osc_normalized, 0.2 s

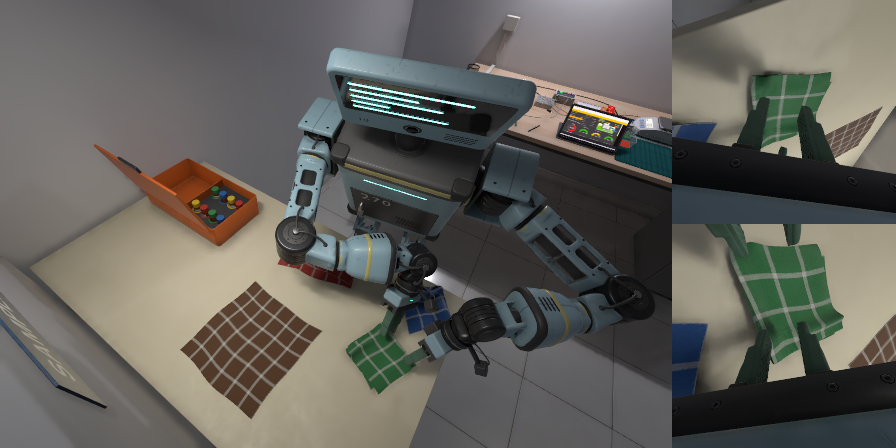R 405 106 49, 58 -6 -81, 71 -47 53, 30. L 454 183 62, 28 -42 -86, 73 -49 47, 33. Base. Camera 786 70 831, -63 -23 -74, -39 92 6

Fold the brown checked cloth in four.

[-0.025, 0.019, 0.076, 0.037, 0.062, 0.000, 0.45, -0.018, 0.026, 0.114, 0.083, 0.055, -0.126, 0.41, 0.000, 0.000, 0.000]
